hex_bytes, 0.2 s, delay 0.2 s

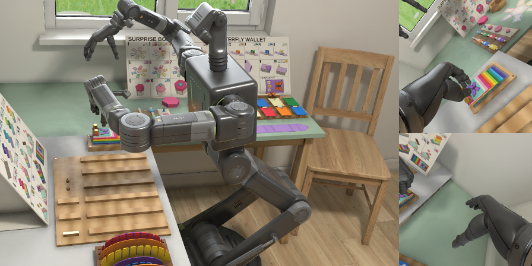R -310 806 1929, 0 100 0, -94 0 -33, 96, tips 15 -12 123, 21 106 124, 4 106 125, -13 107 122, -28 104 102. L -262 965 1688, 0 100 1, 3 1 -100, 7, tips 15 -36 125, 24 -58 126, 6 -57 125, -10 -40 66, -21 -39 60. Base. Camera 1060, 5 50 86, 99 -10 0

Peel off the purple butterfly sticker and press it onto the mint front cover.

8008008008008008000008008008008008008008008008008008008008008008007F487B7457FC7F865A88D7FF89680180076D7FF8007687FF800800800800800800800800800
